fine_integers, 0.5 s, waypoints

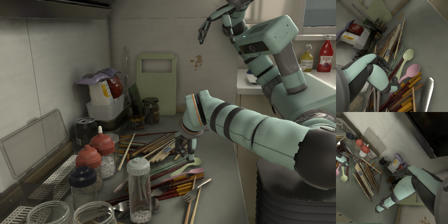R 405 -9 362, 0 0 -100, 100 0 0, 81, tips 13 -10 103, 18 89 104, 3 90 105. L 486 221 52, 0 0 -100, -55 83 0, 11, tips 14 -23 90, 14 -56 91, 5 -37 62. Camera 422 949 417, 14 -95 -29, -99 -14 -2
40460,-928,36160,-22197,-22211,61,8060,1259,-1032,10331,1784,8896,10429,337,8961,10529,48616,22080,5158,-9094,30040,57,1065,1409,-2299,9027,1445,-5569,9111,543,-3680,6213

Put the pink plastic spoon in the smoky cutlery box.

40456,-928,36162,-22194,-22214,45,8060,1258,-1031,10331,1784,8896,10429,337,8961,10529,48604,22167,841,-9097,30030,43,1066,1420,-2251,9012,1416,-5609,9119,542,-3681,6225
